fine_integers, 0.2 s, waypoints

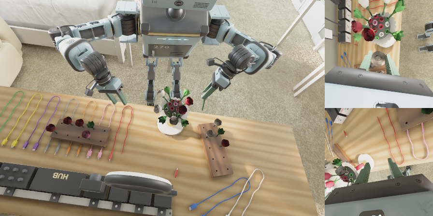R 530 -266 213, 25 35 -90, -34 -84 -42, 51. L 528 120 271, 22 -46 -86, -86 31 -40, 37. Base. Camera 961 -135 880, -51 8 -86, 5 100 7
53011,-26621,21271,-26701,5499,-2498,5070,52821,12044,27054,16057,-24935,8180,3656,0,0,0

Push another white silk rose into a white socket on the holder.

55175,-31722,19447,-27613,8669,-1063,5070,48623,8854,28483,12883,-27989,9121,3064,-17,-8,-2
